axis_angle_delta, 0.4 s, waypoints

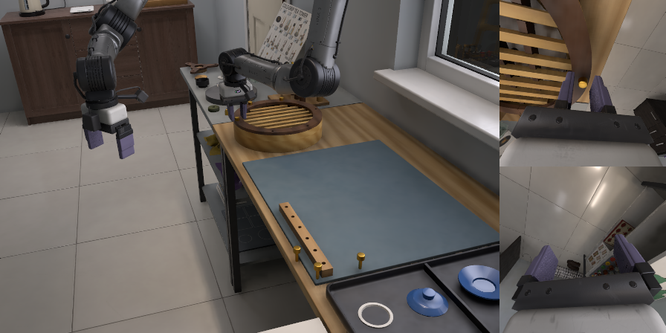R 558 -85 198, 0 0 -100, 0 100 0, 94. L 38 -104 90, 0 0 -100, 77 -64 0, 28. Base. Camera 1213 772 669, -72 -51 -46, -56 83 -4

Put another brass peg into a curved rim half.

right position: 0.0 0.0 0.0
left position: 8.4 12.1 1.2
base: 0.0 0.0 0.0
